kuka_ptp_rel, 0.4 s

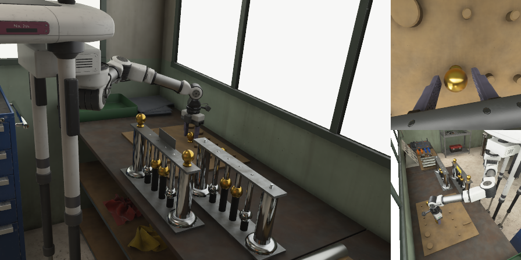R joints -52 95 107 83 83 74 -39, 807 124 865, 0 0 -100, 17 -98 0, 56. Torso joints 683. Base. Camera -270 -1229 1563, 59 72 -36, 79 -60 9

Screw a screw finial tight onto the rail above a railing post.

PTP_REL {A1 0.20, A2 -0.13, A3 0.06, A4 -0.27, A5 0.04, A6 -0.04, A7 0.05}
